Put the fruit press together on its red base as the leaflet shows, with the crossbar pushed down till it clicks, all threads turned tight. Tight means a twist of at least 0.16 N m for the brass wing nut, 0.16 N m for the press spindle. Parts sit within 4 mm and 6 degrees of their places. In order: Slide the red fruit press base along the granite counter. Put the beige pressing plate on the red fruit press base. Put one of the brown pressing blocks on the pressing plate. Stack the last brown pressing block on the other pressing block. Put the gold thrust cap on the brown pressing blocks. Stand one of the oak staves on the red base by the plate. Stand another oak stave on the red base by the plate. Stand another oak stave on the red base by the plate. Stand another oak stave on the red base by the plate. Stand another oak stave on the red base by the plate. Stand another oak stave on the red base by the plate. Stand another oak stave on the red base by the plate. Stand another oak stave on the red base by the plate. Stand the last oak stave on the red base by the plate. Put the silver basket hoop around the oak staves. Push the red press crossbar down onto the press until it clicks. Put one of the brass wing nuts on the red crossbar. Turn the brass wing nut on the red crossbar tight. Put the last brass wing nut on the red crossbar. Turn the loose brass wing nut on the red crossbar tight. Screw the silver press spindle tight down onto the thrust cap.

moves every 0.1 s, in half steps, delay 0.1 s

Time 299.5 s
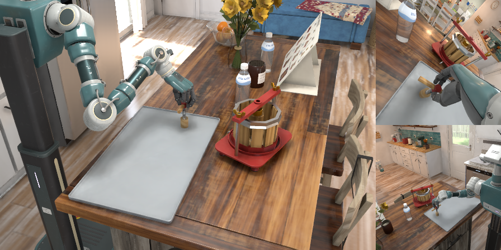C534 R493698580499600499594501466018t515530625i524562626m506564625r490540566l478539559e423673524

Rt500505500i500494500m500495500
Rt500501500i499498500m500499500
Rt501509497i499496498m500497498r500500499
Rt502518493i498492496m500493496r500500497l501500497
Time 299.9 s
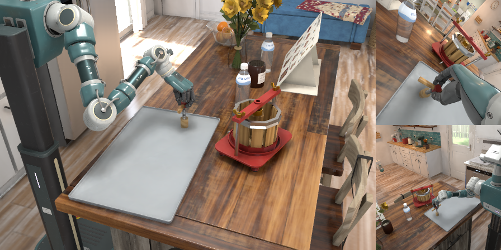C534 R493698580499600499594501466016t515530625i524559626m506562626r490540566l478539559e423673524

Rt503525490i498489495m500490495
R497488500t502523492r500500497
R497466500i498488496m499489495r500500497l501501498
R503438500l501501498e531486499
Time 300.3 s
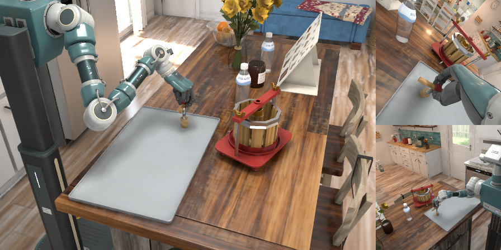C534 R493696580498600499594501466013t515532624i524559625m506562625r490540562l479539556e424673524

R515412494500496500500r500500497l500500498e548476499
R535404481500490500500t503522492i497489496r500500497l500500498
R560408468500486500500
R578414457498482499500r500501497l500501498
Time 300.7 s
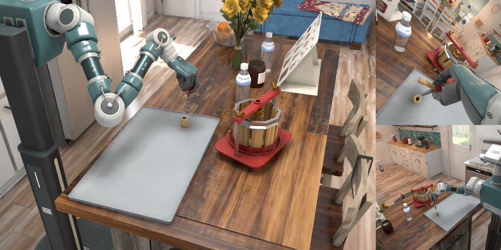C534 R501677576498600500596502472013t514532624i524559625m505562625r490540559l479540554e434667524

R588420451498480499500
R589424449498478499500e548456494
R590426448500478497500t504522492r500501499l500501499e548452496
R590428448500478497500
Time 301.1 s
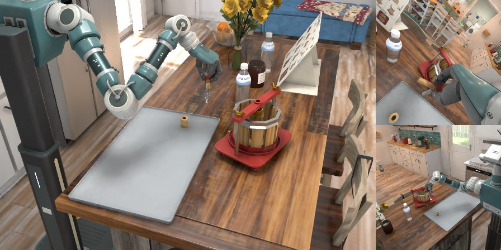C534 R521660565498600500599502489013t514532624i524559625m505562625r490541557l478541552e445658523

R591432446498478499500
R594436446498478499500r499501499l500501499
R597440445500478497500
R597450445500480497500
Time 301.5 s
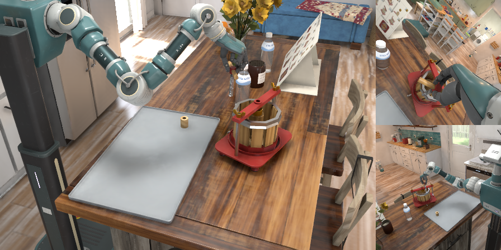C534 R542646553498600500600502506013t514532624i524559625m505562625r490542556l478542551e457647527

R591464446500480497500e550436520
R573486457497484498500
R545510474497490498500
R520520487
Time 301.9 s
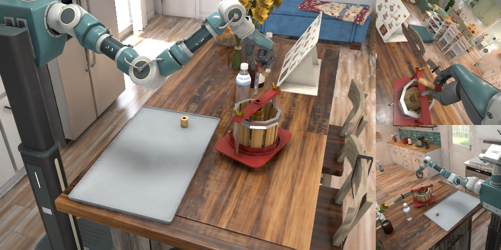C534 R558643544498600500598502519013t514532624i524559625m505562625r490542556l478542551e465637530

R504512495
R498502499498500499500
hold
hold
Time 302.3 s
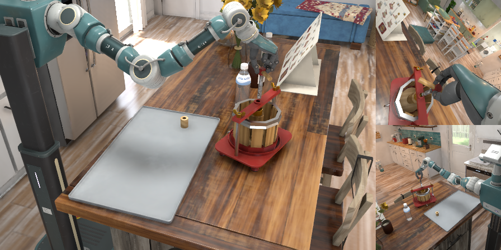C534 R559645543499600500598501519013t514532624i524559625m505562625r490542556l478542551e465637530

R496500502
R494502501501500498500
R494504501503500500500
R493504502503500500500
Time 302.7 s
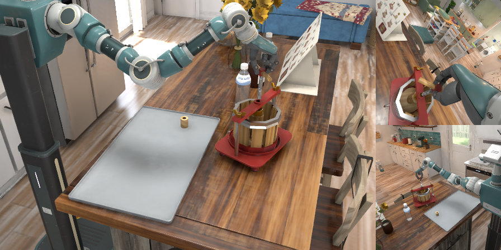C534 R559646543499600501598501519013t514532624i524559625m505562625r490542556l478542551e465638530

R493504502
R494502501
R497502500
R497502500
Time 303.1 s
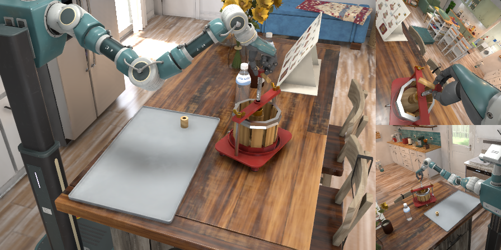C534 R558647543499600501598501519013t514532624i524559625m505562625r490542556l478542551e464639530

R496504502
R496504502
hold
R499504502
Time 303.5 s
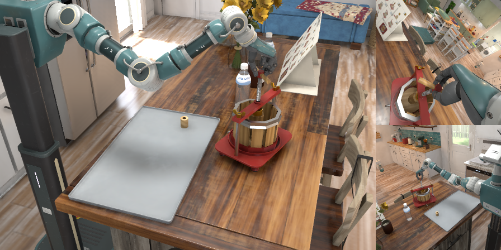C534 R558647543499600501598500519013t515532624i524559625m505561625r490542556l478542551e464639530

hold
R497498500m500491496r500501500
hold
hold
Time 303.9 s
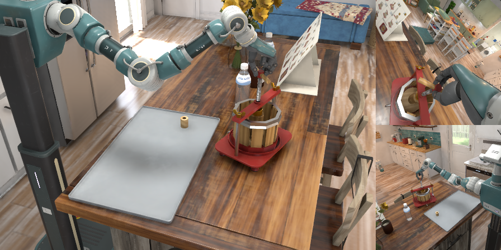C534 R558647543499600501598501519013t515532624i524559625m505561625r490543556l478542551e464639530

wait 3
R499500502502544501500
R500500503502586501500
R500500503503602500500
R500500503503596500500
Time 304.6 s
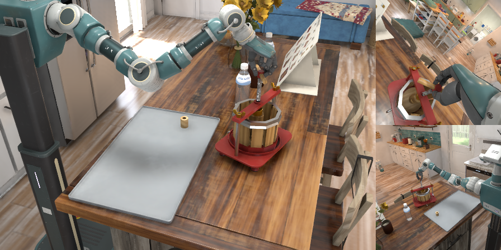C534 R558648543499600502598501478013t514532624i524559625m505562625r490543556l478542551e465639531

R500496503500562500500
R499494502
R499492502
hold
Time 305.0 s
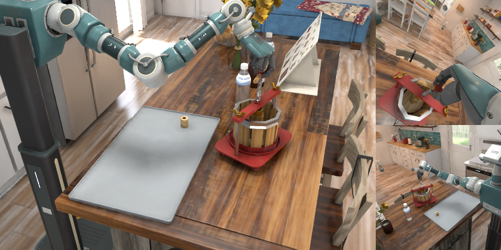C534 R559647543500600501583501444013t514532624i524558625m505562625r490543556l478542551e467637533

hold
R496494502498500493500t502512497i499494498m500495498e496496492
R492492504491500486500t500499500i500499500m500499500
R486490505486498479500i500501500m500501500
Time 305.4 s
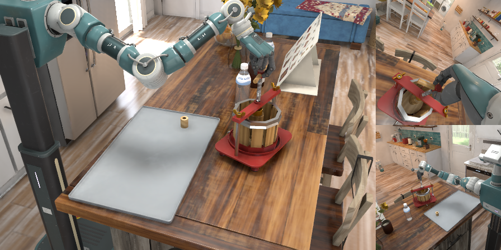C534 R558647543505600498582495444014t514531624i524559626m505562625r490543556l478542551e466638531

R482488507482498474500t500498500i500502500m500501500
R480490507479500471500i499502499m500502499
R487492510481500473500t500497500i499501499m500502499
R523496523488500483500t501492500i499507499m500507499r500499504l501498502
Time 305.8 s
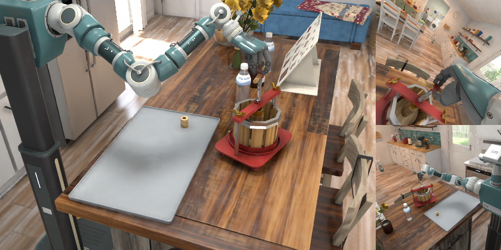C534 R557645544525595484579470446021t514530624i524564626m505566625r490543556l478542551e460643527

R563500530t501487500i500515499m501514499l500499502
R581502499i500514500m501513500r500498507l500499504e543454530
R571504456t501493500i500508500m501506500l500499503
R528504421t502498500m500500501r500500503l501497504
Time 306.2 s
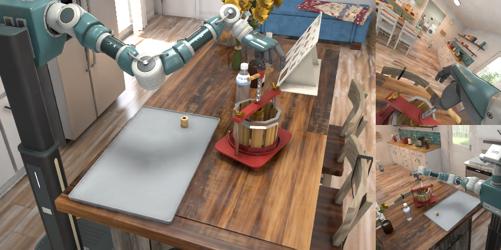C534 R572646543526595482579468447048t514515624i524578625m506579625r490541562l478541554e467636532

R477500412t501500500r500500502l501498503
R430500439i500499500r500500502l501499504e450540460
R408502483t498501500m500499500
R419502534t497500500r500500502
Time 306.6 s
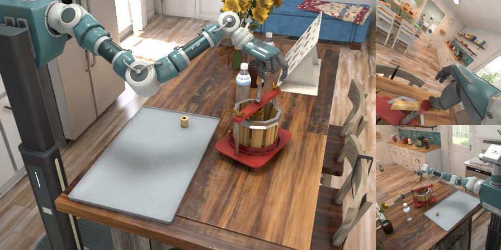C534 R561646531527595482578468447046t516517624i524577625m506578626r490541565l479539559e458644525

R453502575t498499500r500499501
R508504589
R552504577e552460534
R579502532e552450534
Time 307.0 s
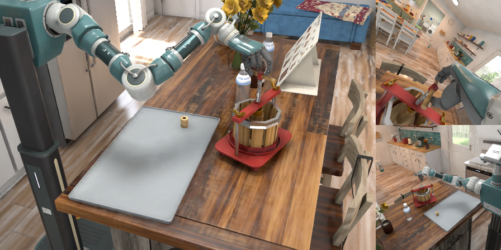C534 R561647546527595482578467447046t513516624i524577625m506577625r490540566l479539559e462642529

R581500483
R550500438t502501500
R508500413
R457500422t501503500
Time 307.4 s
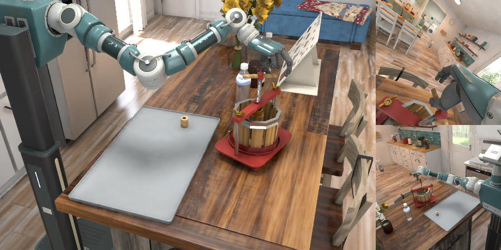C534 R572648537526595482579468447048t516514625i524577625m506577625r490540566l479539559e465638531

R419500451e446544459
R410502502t498500500e451536465
R425504549t497499500e474522485
R473504582t498498500e510500510
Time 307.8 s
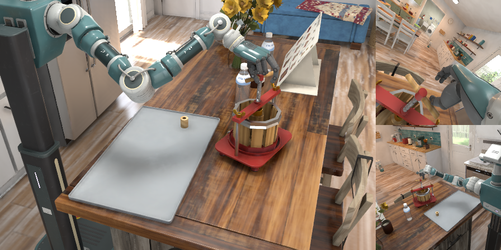C534 R556648534528594482578467447044t515519624i524577625m506577625r490540566l479539559e455647524

R522504590e541474529
R566502562t500497500
R584500519t502497500
R569500465
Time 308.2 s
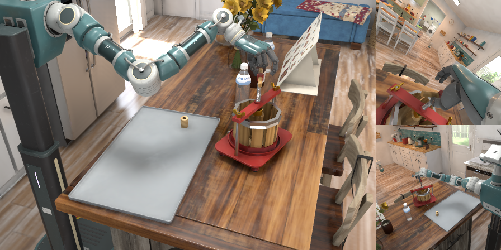C534 R567649547527595482578468447047t513515624i524577625m506577625r490540566l479539559e465640532

R539500426
R487500415t501502500e477516477
R442500428t500503500e452536461
R415500470t498502500e446542462
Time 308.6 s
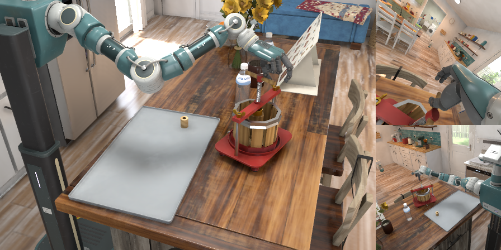C534 R568649532527595482579468447045t518517624i524577625m506577625r490540566l479539559e461642528

R410504519
R443504565t498499500
R489504590t499498500
R541504581
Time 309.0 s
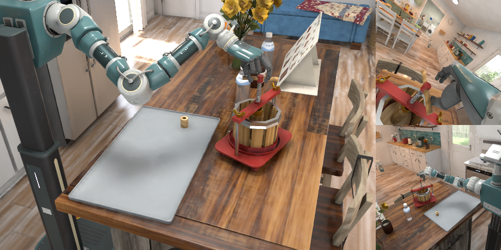C534 R556650541528594482578467447044t513518624i524577625m506577625r490540566l479539559e457647526

R575502550t501497500e557452538
R579500495e544454528
R563498447t502500500e523472515
R517498418e495502494
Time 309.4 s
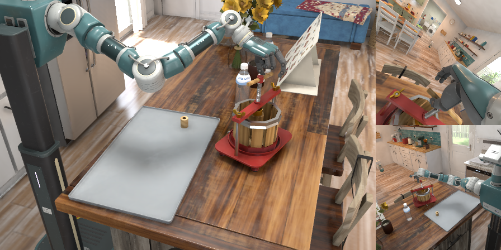C534 R572650543526595482579468447049t514513624i524577625m506577625r490540566l479539559e466639533

R471500415t501503500e468526473
R430502444e448542463
R408502485t498501500e445546466
R421502538t497499500e467532485
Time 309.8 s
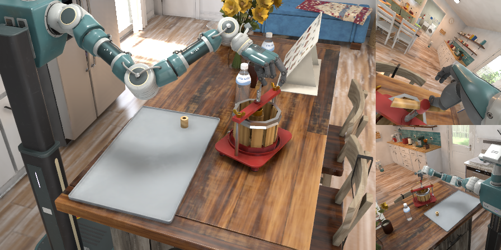C534 R561651531527595482578468447044t516518624i524577625m506577625r490540566l479539559e456647526

R456502577t498499500e499508504
R509504590t499498500e535480524
R554504574t500497500
R579502528
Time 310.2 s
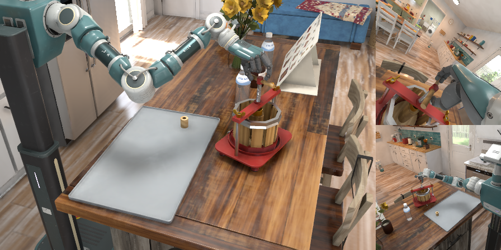C534 R561651546527595482578467447045t513517624i524577625m506577625r490540566l479539559e461645529

R581500479t502498501
R547500435
R502500411t502502501e483508482
R451500422e458530463
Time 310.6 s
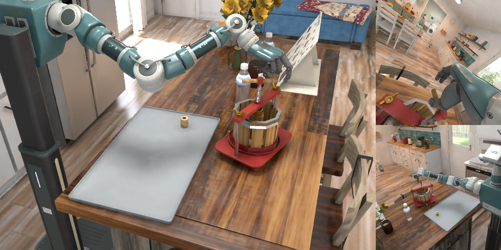C534 R572652536526595482579468447049t516514625i524577625m506577625r490540566l479539559e464642532

R418500455t499503500e445542460
R408502508t497501499e451542472
R419502557e468530489
R455502576t498498499e498508503
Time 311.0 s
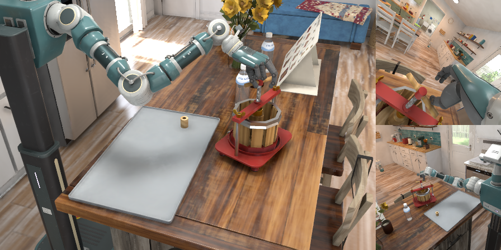C534 R555652535528594482578467447043t515519624i524577625m506577625r490540566l479539559e454650525

R488502572t499497500
R502502544t500497500
R499500517t501497500
hold
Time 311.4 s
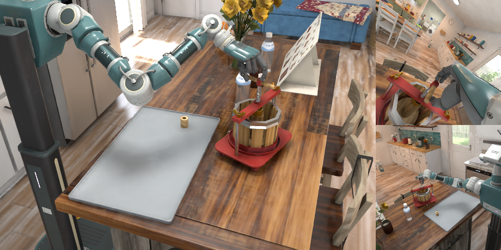C534 R554653545527595482578467447046t513516624i524577625m506577625r490540566l479539559e456649527

Rt502499500
hold
Rt501501500
R500498503
R502496507498502499500
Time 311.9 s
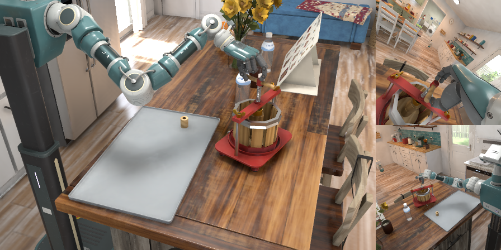C534 R554653545527595482578468447047t515515624i524577625m506577625r490540566l479539559e456649527

R503496510
R504498511t501502501
R506498512
R506498512t503503501
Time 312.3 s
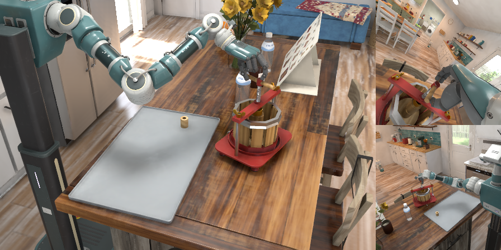C534 R555652546527594481578467447047t513515624i524577625m506577625r490540566l479539559e457648528

R507498510
R509500512
R509500512t505503500
R510500510t506504499
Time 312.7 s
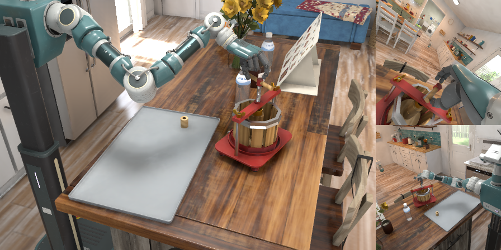C534 R556652548527594481578467447047t512515625i524577625m506577625r490540566l479539559e459647529

R510500510t507504499
R512498511
R513498510t508505500
R513498510t509506500
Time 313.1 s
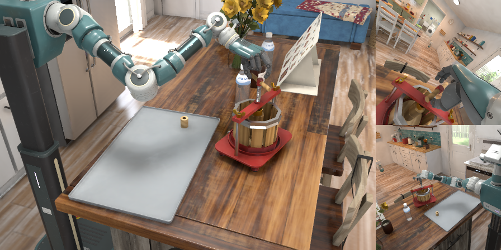C534 R558652549527594481578467447049t512514624i524577625m506577625r490540566l479539559e461646530

R512498511t509507500
R498500503500500500500t510508500
R495500504t512510500
Rt511509499
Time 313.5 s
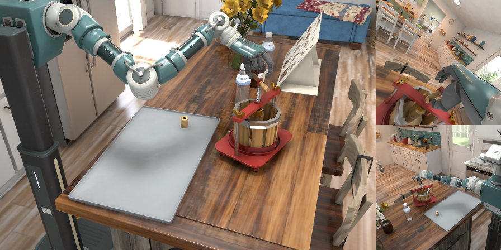C534 R559653549526595481578468447048t513514624i524577625m506577625r490540566l479539559e461646530

Rt510509499
Rt511509499
hold
Rt511506500i500503500m500503500
R501496506t511500500i500508500m500508500
R495494504t511494500i500512500m500512500
R492494501t511493500
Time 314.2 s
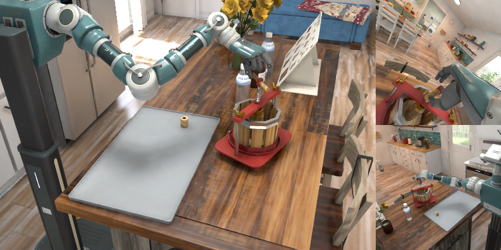C534 R558652548526595481578468447053t515514624i524582625m506582625r490540566l479539559e460647530

R490494500t509493500
R492480501t505495500
R492460501t501496500
R483434502t496497500
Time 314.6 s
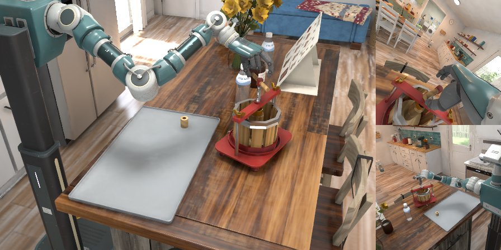C534 R557649549527594481578467447069t525505624i524589625m506589625r490540566l479539559e461646530

R469416504t492499500e516476505
R454410510t492500500e515476504
R441416515e512482504
R435426516e510484503
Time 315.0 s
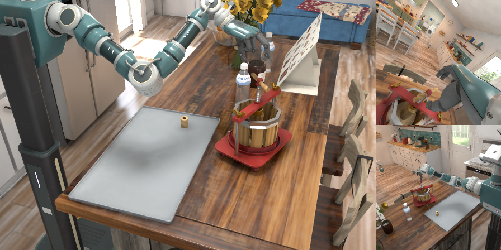C534 R550632550527594481578467447070t517504625i524589625m506590625r490540566l479539559e464642531

R437440517t499500500e509488504
R451466515e503494500
R469492511
R484506505
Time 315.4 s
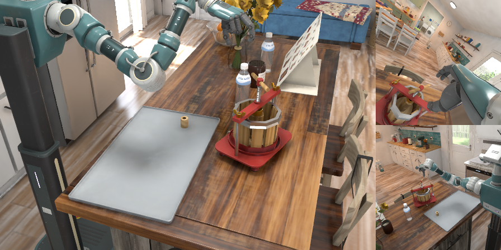C534 R539622553527594481578467447070t515504624i524589625m506590625r490540566l479539559e464640531

hold
R496500502
R496498502
hold
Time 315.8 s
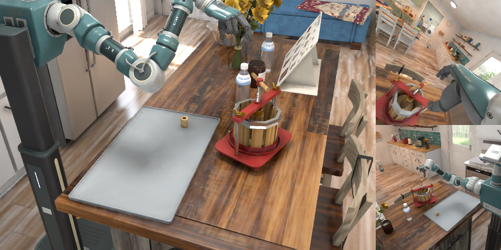C534 R538622554527595481578467447070t515504624i524589625m506590625r490540566l479539559e464641531

hold
hold
R497498500
hold
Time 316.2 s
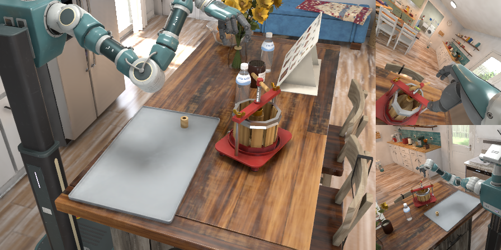C534 R538622554526595481578468447070t515504624i524589625m506590625r490540566l479539559e464641531

hold
hold
hold
hold
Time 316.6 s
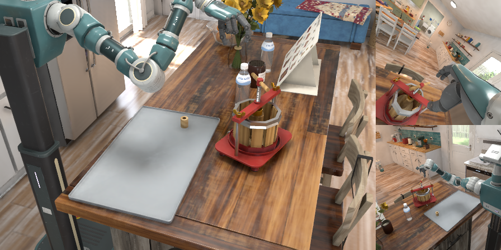C534 R538622554526595481578468447070t515504624i524589625m506590625r490540566l479539559e464641531

done
